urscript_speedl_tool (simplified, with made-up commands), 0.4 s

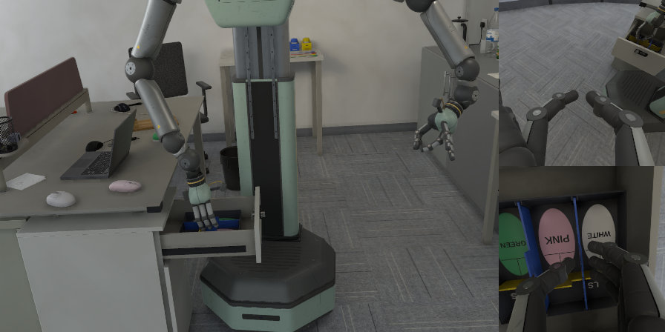R -190 840 1575, 21 97 -11, -5 -10 -99, 18, tips 0 -19 144, 23 17 146, 0 17 146, -23 17 146. L 503 586 1523, -71 57 -42, -51 0 86, 10, tips 0 15 145, 23 -102 129, 0 -12 147, -23 -101 131. Base. Camera 912, -2 38 93, 100 6 0

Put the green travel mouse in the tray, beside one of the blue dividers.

right: speedl(in_tool([0.021, -0.040, -0.210, 0.01, -0.05, 0.00]), a=5)
right: rq_move(178)
right: set_thumb([0.000, -0.029, 0.000])
right: set_index([0.000, 0.026, 0.001])
right: set_middle([0.000, 0.028, 0.001])
right: set_ring([0.000, 0.027, 0.002])
left: speedl(in_tool([0.000, 0.000, 0.000, 0.00, 0.00, 0.00]), a=5)
left: rq_move(235)
left: set_thumb([0.000, 0.000, 0.000])
left: set_index([0.000, 0.000, 0.000])
left: set_middle([0.000, 0.000, 0.000])
left: set_ring([0.000, 0.000, 0.000])
set_base([0.000, 0.000, 0.000])
